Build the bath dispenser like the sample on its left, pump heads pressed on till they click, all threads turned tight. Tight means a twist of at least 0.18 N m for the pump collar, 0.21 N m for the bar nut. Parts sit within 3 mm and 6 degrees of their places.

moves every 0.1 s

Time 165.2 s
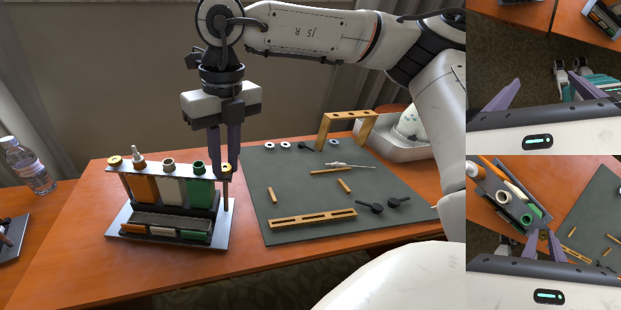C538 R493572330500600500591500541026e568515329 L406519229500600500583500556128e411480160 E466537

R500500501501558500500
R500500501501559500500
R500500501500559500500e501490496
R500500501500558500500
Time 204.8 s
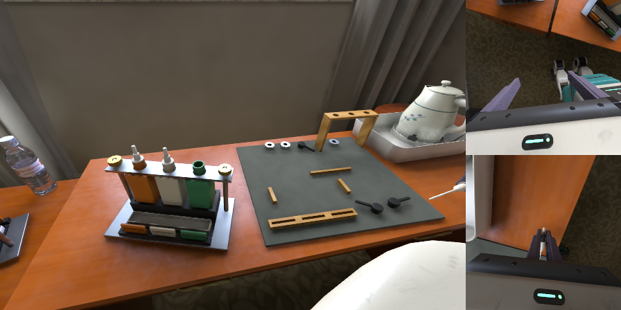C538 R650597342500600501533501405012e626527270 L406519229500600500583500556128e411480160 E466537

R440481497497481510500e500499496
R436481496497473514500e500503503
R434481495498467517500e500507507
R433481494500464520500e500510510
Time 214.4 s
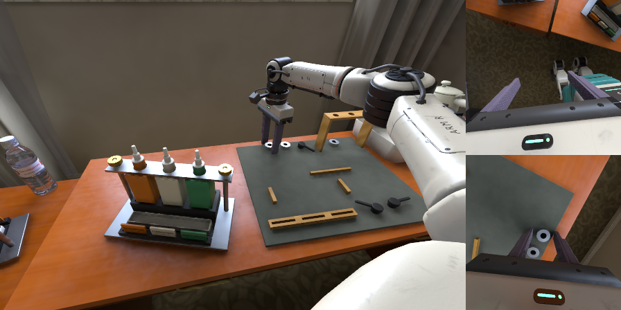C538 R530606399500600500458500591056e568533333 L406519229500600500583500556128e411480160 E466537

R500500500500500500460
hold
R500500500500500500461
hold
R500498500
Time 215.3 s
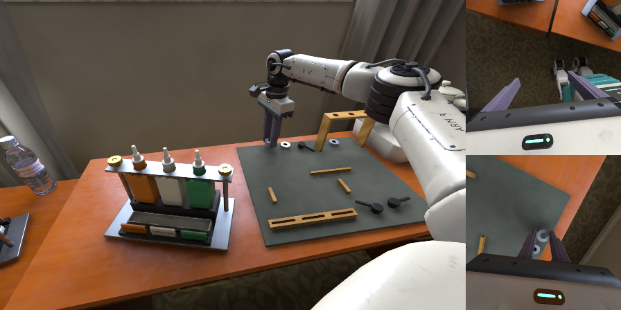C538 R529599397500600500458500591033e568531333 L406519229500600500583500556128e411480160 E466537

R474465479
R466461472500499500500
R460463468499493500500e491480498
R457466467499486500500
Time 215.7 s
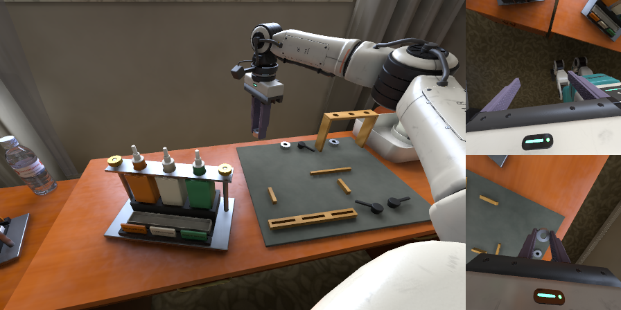C538 R515583386500600501454499589033e567523332 L406519229500600500583500556128e411480160 E466537

R455470466499478500500
R454472465499471500500
R454473465500468500500
R454474465500468500500
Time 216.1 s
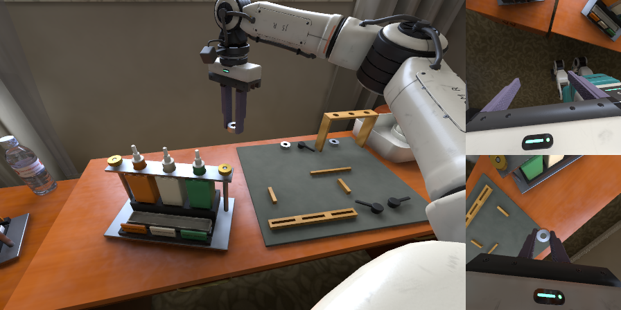C538 R495570371500600501423500564033e558517332 L406519229500600500583500556128e411480160 E466537

R453474465499468500500
R452474465499468500500e464484494
R452475466500472500500
R453476465500478500500
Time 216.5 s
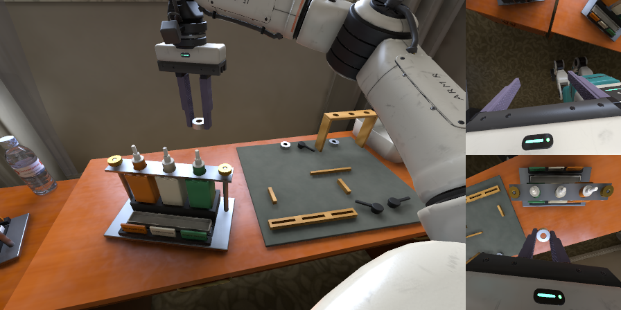C538 R475559356500600501403500523033e542510329 L406519229500600500583500556128e411480160 E466537

R451480464500487501500
R451485464
R454495467
R460505472
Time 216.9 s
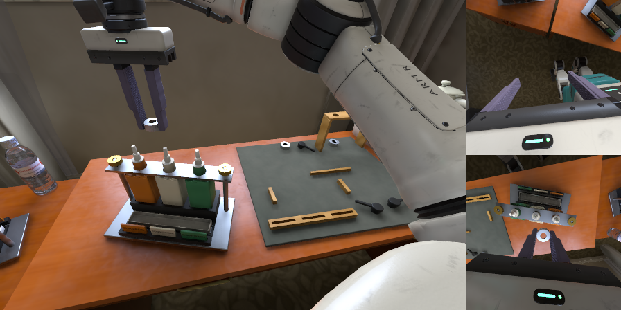C538 R456552342500600501401500511033e524507323 L406519229500600500583500556128e411480160 E466537

R473512481
R486516490
R495517497
R498515500
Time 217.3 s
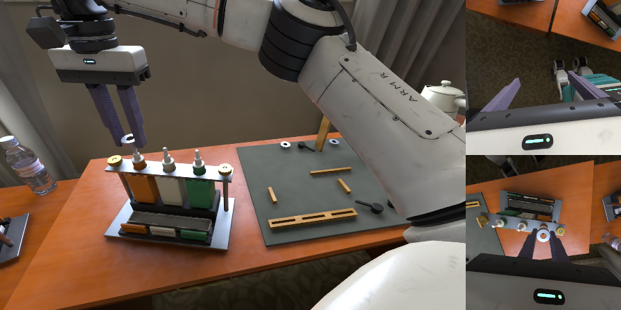C538 R446559334500600501401500511033e518509321 L406519229500600500583500556128e411480160 E466537

R500509500
hold
hold
hold
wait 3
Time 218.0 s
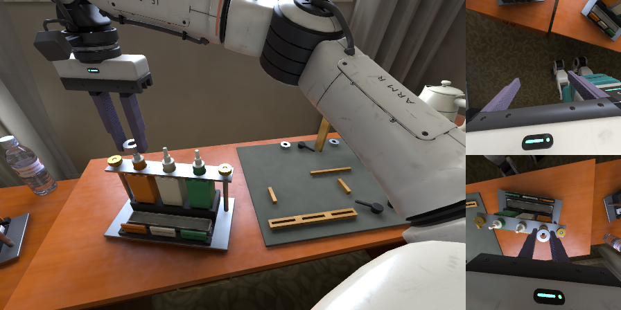C538 R446561334500600501401499511033e518510322 L406519229500600500583500556128e411480160 E466537

R500508501499500499500
R500516501
R500517500e501504503
R500512500
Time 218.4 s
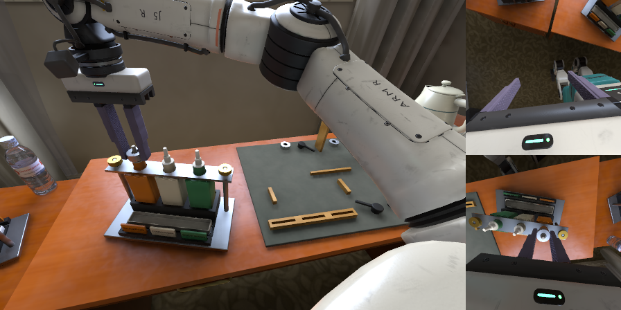C538 R446567335501600500401501511033e518512323 L406519229500600500583500556128e411480160 E466537

R500509500
R500509500499500500500
R500505500
hold
hold
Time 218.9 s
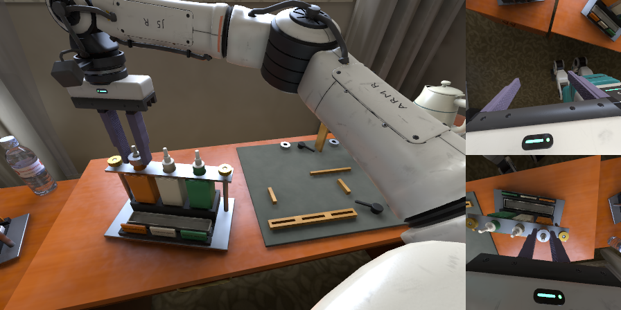C538 R446569335500600499401500511033e519513324 L406519229500600500583500556128e411480160 E466537

R500502500500524500500
R499502500500549500500
R499502500500559500500
R499502500500559500500
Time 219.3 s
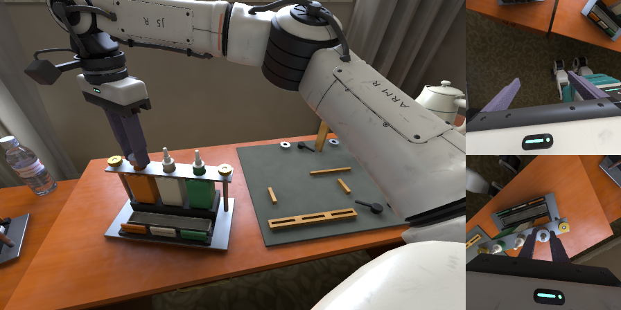C538 R446569335500600499423500563033e519512323 L406519229500600500583500556128e411480160 E466537

R499502501500559500500e500492497
R499502501500560500500
R499502501500560500500
R499502501500559500500
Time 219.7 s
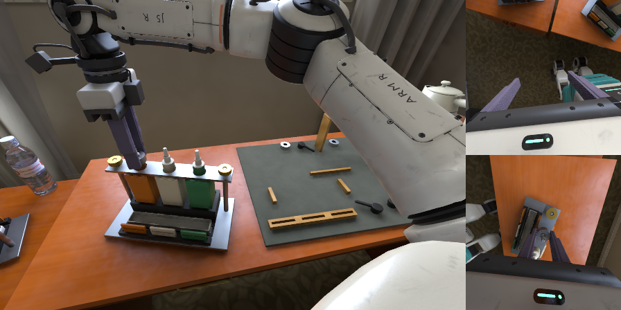C538 R446569335499600500500500600033e520509322 L406519229500600500583500556128e411480160 E466537

R499502502500559500500
R500502502500560500500
R500502502500560500500
R500502502500560499500e498490493
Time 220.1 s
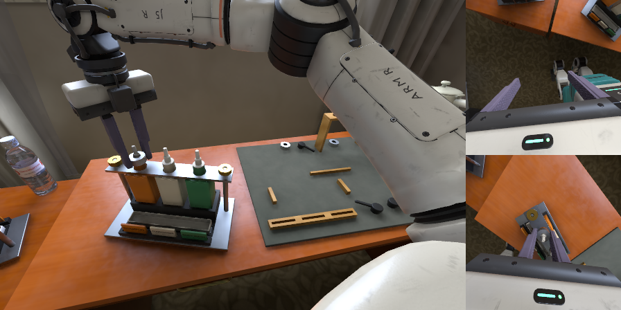C538 R446570335499600500577500563033e520507321 L406519229500600500583500556128e411480160 E466537

R500502502500560500500
R500502502500560500500
R501502502500560499500
R501502502501560500500
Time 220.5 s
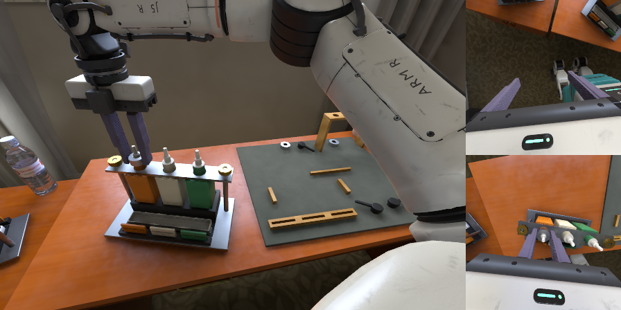C538 R446570335500600500598500480033e519503319 L406519229500600500583500556128e411480160 E466537

R501502502501559499500
R501502502500559499500
R501502501500560500500
R501502501500556499510e496490491
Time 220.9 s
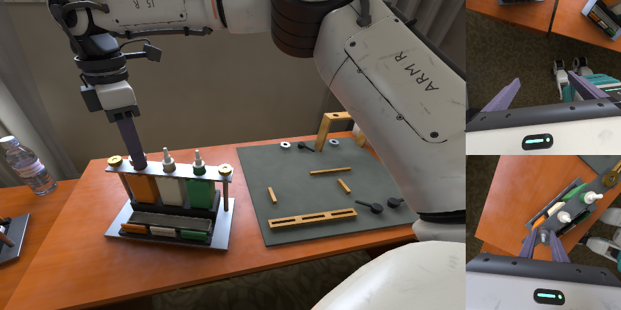C538 R446570335500600500556500417033e519500316 L406519229500600500583500556128e411480160 E466537

R501502501500535499508
R501502501500513499500
hold
R500500500500496500500
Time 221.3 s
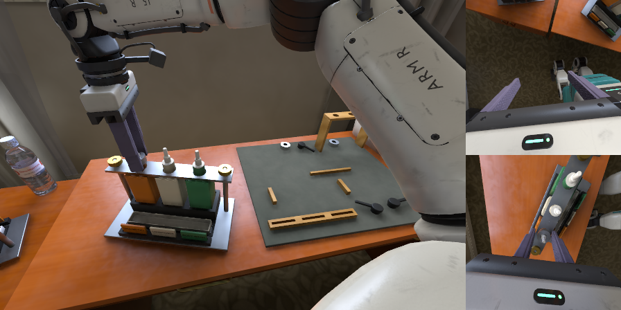C538 R446571335501600500517500401041e517498314 L406519229500600500583500556128e411480159 E466537

R500500500500475500500
R500500500500454500500
R500499500500444500500
R500499500500441501500
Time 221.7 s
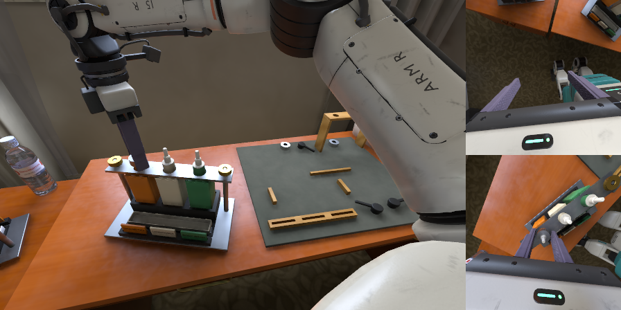C538 R446570335501600500559500420041e518500316 L406519229500600500583500556128e411480159 E466537

R500500500500441500500
R500500500500441500500
R499500500500441500500
R500500500500441500500
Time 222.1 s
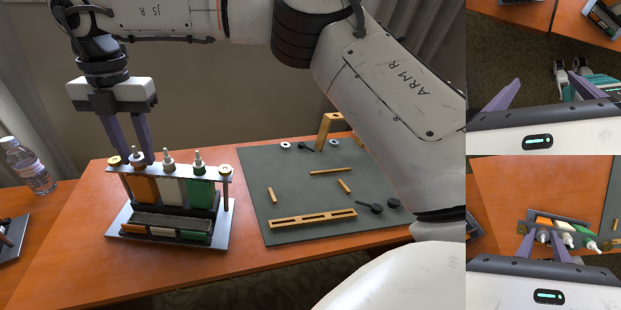C538 R446570335500600501600500496041e520504320 L406519229500600500583500556128e411480160 E466537

R500500500499442500500
R500500499499442500500e500505502
R499500500500441500500
R499499500500441500500
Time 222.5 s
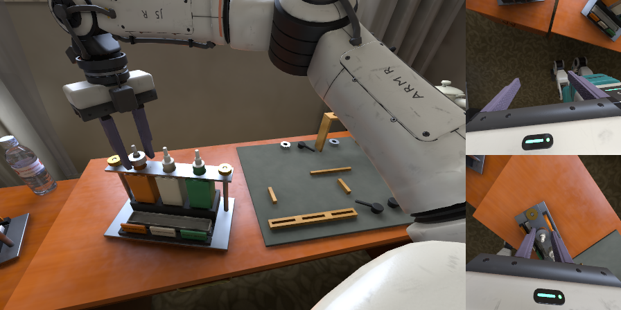C538 R446570335500600500558500581041e520507321 L406519229500600500583500556128e411480160 E466537

R500500500500441500500
R500500500500441500500
R500500500500441500500
R500500500500441500500
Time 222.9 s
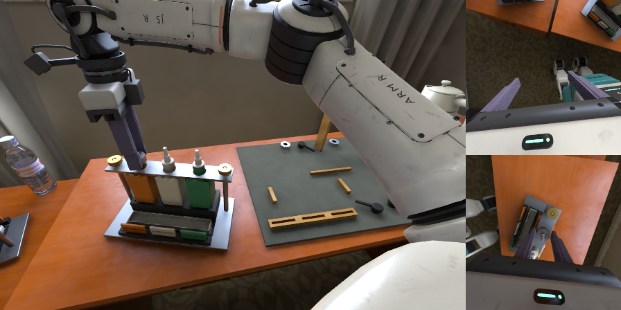C538 R446570335500600500473500596041e520510323 L406519229500600500583500556128e411480160 E466537

R500500500500442500500
R500500500500442500500e499502501
R500500500500441500500
R500499500500441500500
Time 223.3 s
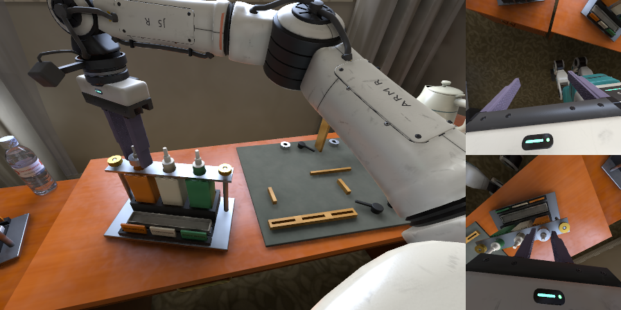C538 R446570335500600500414500551041e520512324 L406519229500600500583500556128e411480160 E466537

R500500500500441499500
R500500500500441499500
R500500499500441500500
R500500500500441500500
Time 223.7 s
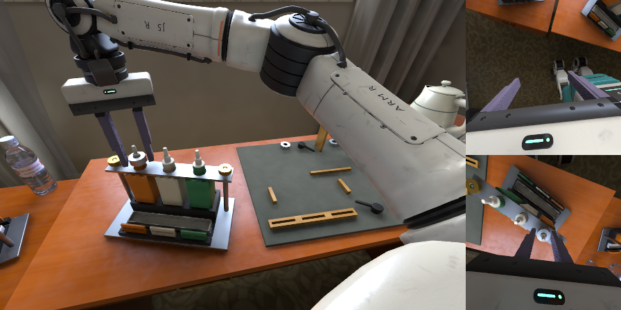C538 R446570335500600500411500455041e519515324 L406519229500600500583500556128e411480160 E466537

R500500500500441500500
R499500500500446500483
R500500500500466500500
hold
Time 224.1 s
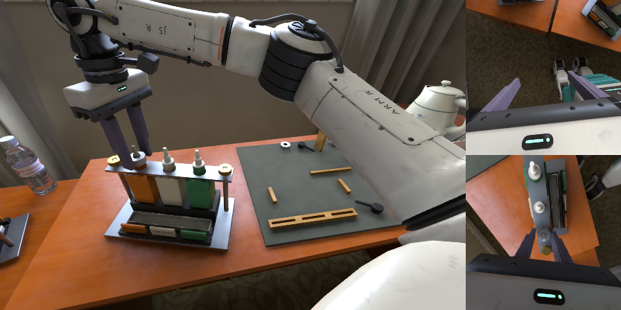C538 R446570335500600500464500407041e519517325 L406519229500600500583500556128e411480160 E466537

R500500500500498500500
hold
hold
hold
hold
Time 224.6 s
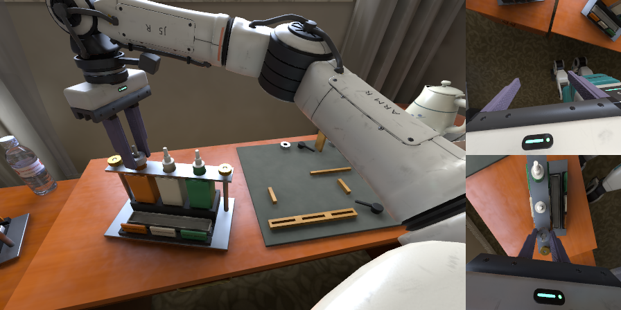C538 R446570335500600500466500406033e519517325 L406519229500600500583500556128e411480160 E466537

R500500501500525500500e500496499
R500500501500550500500
R500500501500559500500
R500500501500559500500
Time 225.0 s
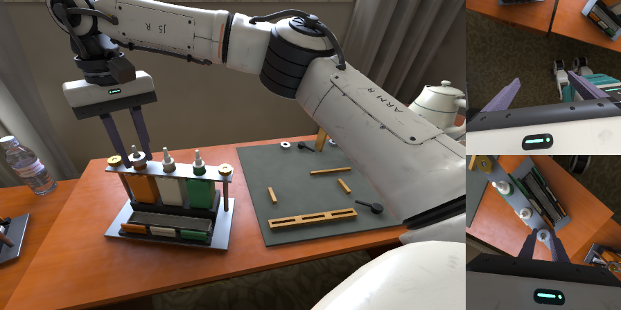C538 R446570335500600500414500449033e519516325 L406519229500600500583500556128e411480160 E466537

R500500501500559500500
R500500501500560500500e500491497
R500500501500560500500
R500500501500560500500
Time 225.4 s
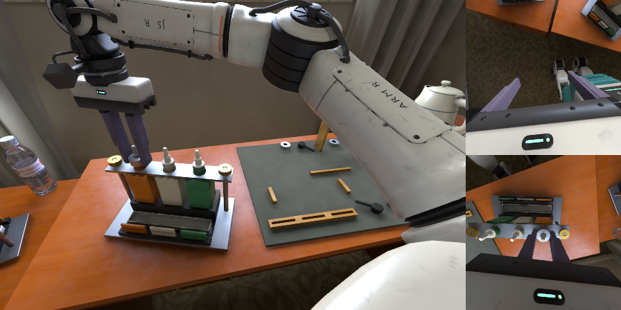C538 R446570335500600500406500534033e519513324 L406519229500600500583500556128e411480160 E466537

R500500501500559500500
R500500501500559500500
R500500501500560500500
R500500501500560500500
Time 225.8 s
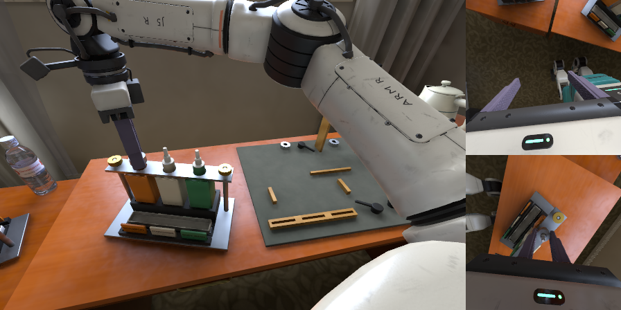C538 R446570335500600500467500594033e519511323 L406519229500600500583500556128e411480160 E466537

R500500501500560500500
R500500501500557500500e500491496
R500500501500543500500
R500500501500529500500
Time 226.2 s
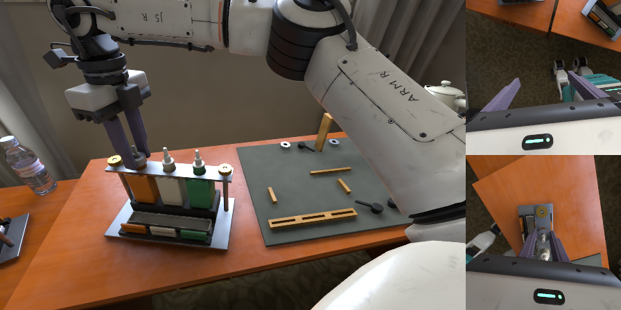C538 R446570335500600500533500595033e520508322 L406519229500600500583500556128e411480160 E466537

R500500501500522500500
R500500501500520500500
R500500501500520500500
R500500501500523500500
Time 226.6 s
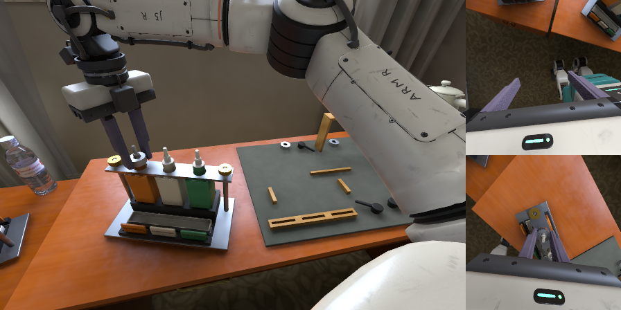C538 R446570335500600500563500577033e520507321 L406519229500600500583500556128e411480160 E466537

R500500501500536500500
R500500501500548500500
R500500501500542500500
R500500501500528500500
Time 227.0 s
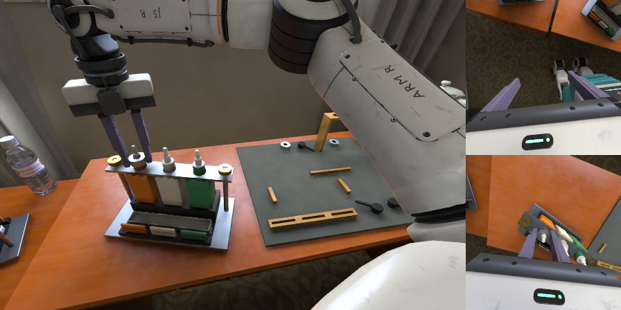C538 R446570335500600500595500530033e519506320 L406519229500600500583500556128e411480160 E466537

R500500501500521500500
R500500501500520500500
R500500501500520500500
R500500501500523500500e499494496
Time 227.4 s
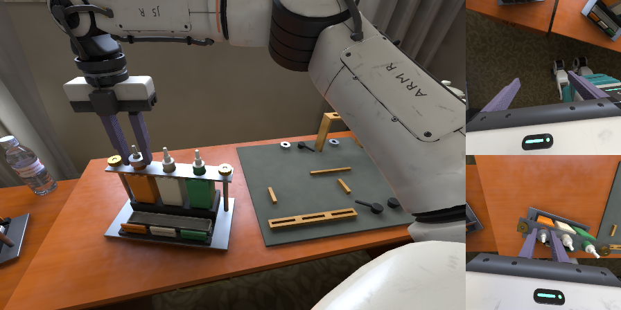C538 R446570335500600500600500501033e519505320 L406519229500600500583500556128e411480160 E466537

R500500501500537500500
R500500501500551500500
R500500501500558500500
R500500501500557500500
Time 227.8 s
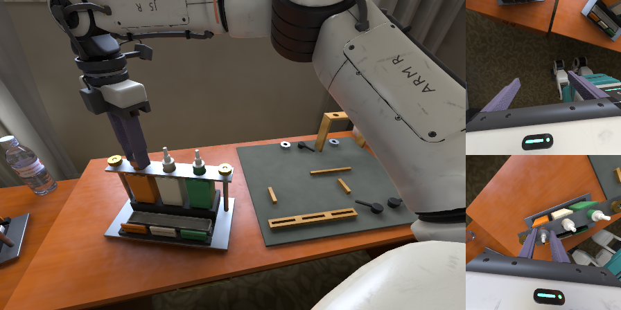C538 R446570335500600500581500441033e519501318 L406519229500600500583500556128e411480160 E466537

R500500501500543499500
R500500501500528499500
R500500501500522500500
R500500501500520500500
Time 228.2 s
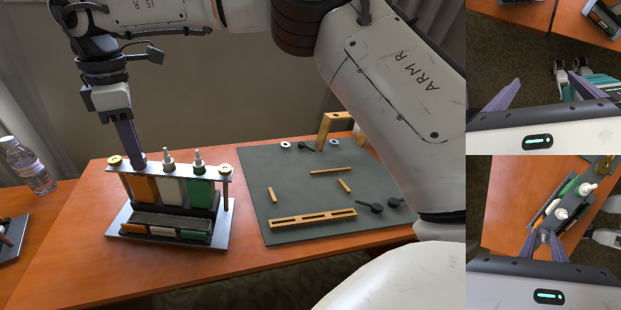C538 R446570335500600500539500408033e518500316 L406519229500600500583500556128e411480160 E466537

R500500501500520500500
R500500501500519500510
R500500501500512500508
hold
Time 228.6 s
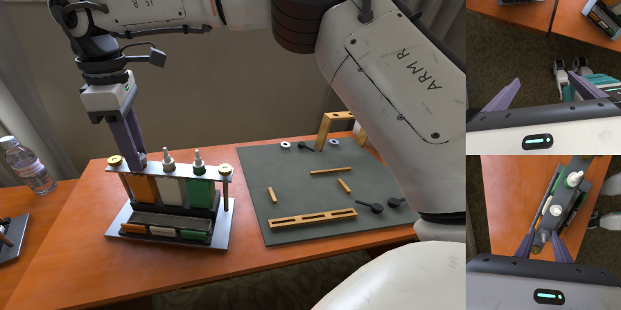C538 R446570335500600500519500402042e518499315 L406519229500600500583500556128e411480160 E466537

hold
R500500499500496500500
R500500499500478500500
R500500500500458500500
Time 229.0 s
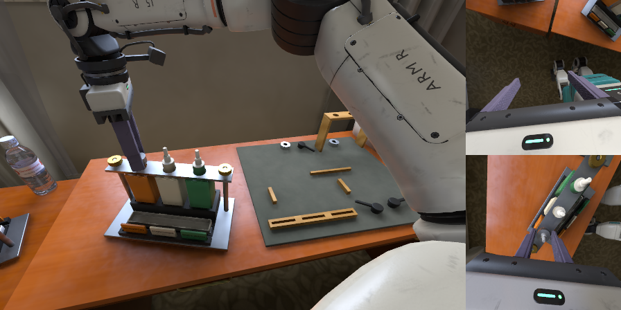C538 R446570335500600500540500408041e518499316 L406519229500600500583500556128e411480160 E466537

R500500500500448500500e501505504
R500500500500446500500
R500500500500446500500
R500500501500446500500
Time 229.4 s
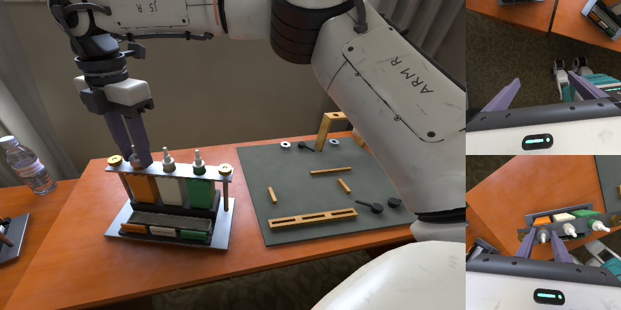C538 R446570335500600500594500466041e519502318 L406519229500600500583500556128e411480160 E466537

R500500500500446500500
R500500500500447500500
R500501500500447500500
R500500500500446500500
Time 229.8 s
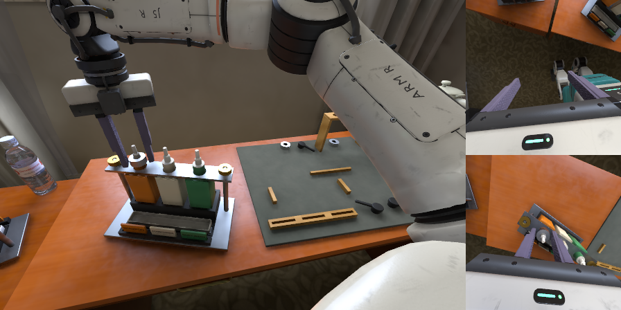C538 R446570335500600500594500535041e519506320 L406519229500600500583500556128e411480160 E466537

R500500500500446500500
R500500500500446500500e500503502
R500500500500446500500
R500500500500447500500
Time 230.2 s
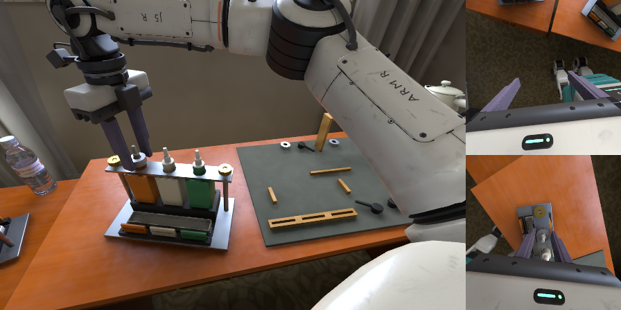C538 R446570335500600500529500596041e519508322 L406519229500600500583500556128e411480160 E466537

R500501500500447500500
R500500500499446500500
R500500500499446500500
R500500500500450500483
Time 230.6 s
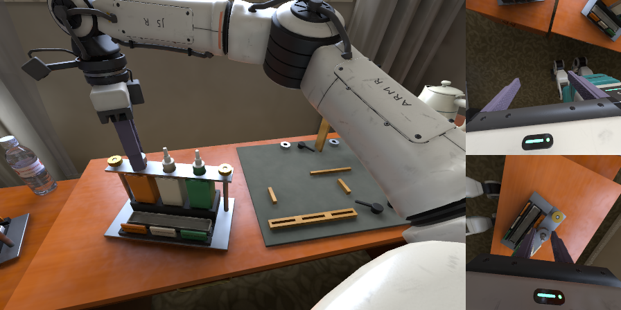C538 R446570335500600500452500587041e519512323 L406519229500600500583500556128e411480160 E466537

R500500500500469500500
R500500500500489500500
hold
hold
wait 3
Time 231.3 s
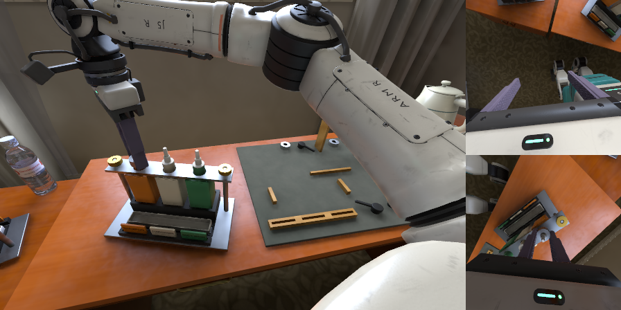C538 R446570335500600499436501577033e519512323 L406519229500600500583500556128e411480160 E466537

R500500500501523500500
R500500500501545500500e500492497
R499500500501553500500
R499500501501554500500
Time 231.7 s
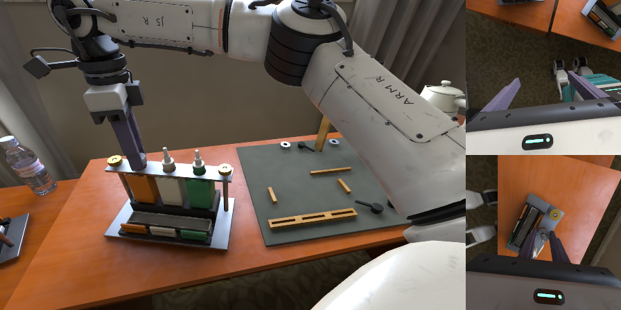C538 R446570335500600500484500599033e519510322 L406519229500600500583500556128e411480160 E466537

R499500501501554500500
R499500501501554500500
R499500501501554500500
R500500501501554500500
